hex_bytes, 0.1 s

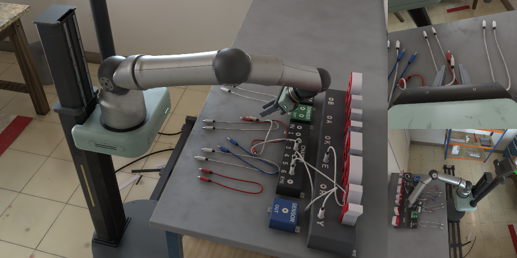R 215 887 1133, -65 71 27, 39 0 92, 30. Base. Camera 1764, -2 65 76, 100 4 0

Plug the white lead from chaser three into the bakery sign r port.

807802830800800800B96800800800
